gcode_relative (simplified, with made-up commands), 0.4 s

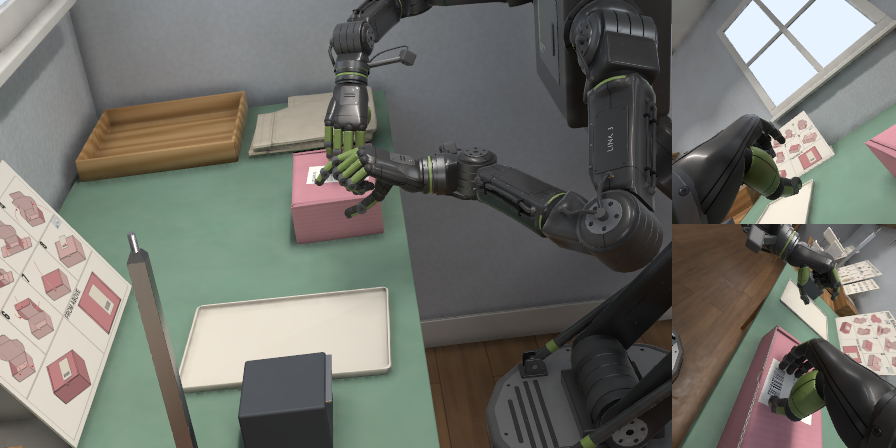R 452 -25 874, 10 -2 -99, 15 99 0, 43, tips 15 18 124, 21 76 126, 4 76 125, -12 77 122, -27 78 109. L 487 218 924, 85 0 -53, -53 2 -85, 38, tips 15 -11 124, 15 -83 126, 7 -44 74, -10 -40 66, -22 -39 59. Base. Camera 416 1632 1598, 5 -89 -46, -99 1 -14

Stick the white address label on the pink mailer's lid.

T1 G91 G1 X18.8 Y-45.2 Z41.8 A0.2 B1.3 C-1.6 S42.5
T2 G91 G1 X0.0 Y0.0 Z0.0 A0.0 B0.0 C0.0 S38.0
